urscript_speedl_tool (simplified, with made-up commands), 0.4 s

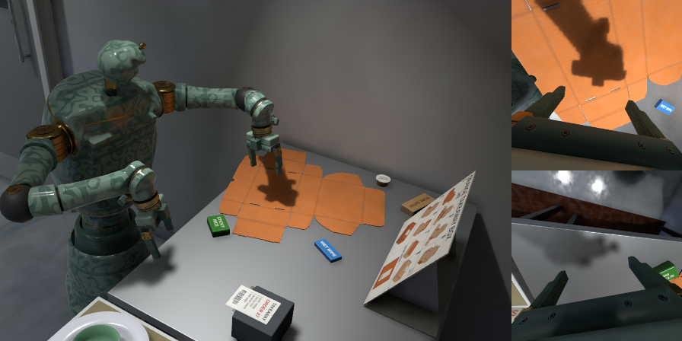R -210 910 1036, 27 96 -3, 15 -1 99, 110. L 85 860 1371, 16 98 -12, 69 -20 -70, 110. Base. Camera 980, 3 54 84, 100 -6 0

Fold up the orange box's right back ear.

right: speedl(in_tool([0.000, 0.000, 0.000, 0.00, 0.00, 0.00]), a=5)
right: rq_move(0)
left: speedl(in_tool([0.000, 0.000, 0.000, 0.00, 0.00, 0.00]), a=5)
left: rq_move(0)
set_base([0.105, -0.094, 0.398])
